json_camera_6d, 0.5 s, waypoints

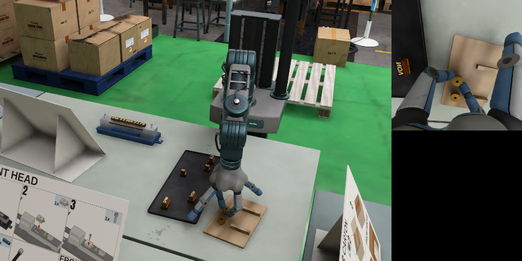R 93 235 1243, -4 87 50, 50 45 -74, 21, tips 0 -19 157, 123 0 139, 0 21 157, -123 0 139. Base. Camera 1703, 4 -86 -50
{"arm": {"position": [0.093, 0.235, 1.243], "rotation": [0.866, -0.221, 0.449, 0.499, 0.447, -0.742], "gripper": 0.021, "thumb": [0.000, -0.019, 0.157], "index": [0.123, 0.000, 0.139], "middle": [0.000, 0.021, 0.157], "ring": [-0.123, 0.000, 0.139]}, "base": [0.000, 0.000, 0.000]}

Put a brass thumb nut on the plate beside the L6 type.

{"arm": {"position": [0.090, 0.184, 1.222], "rotation": [0.866, -0.221, 0.449, 0.499, 0.447, -0.742], "gripper": 0.004, "thumb": [0.000, -0.005, 0.150], "index": [0.110, 0.000, 0.149], "middle": [0.000, -0.001, 0.145], "ring": [-0.110, 0.000, 0.149]}, "base": [0.000, 0.000, 0.000]}
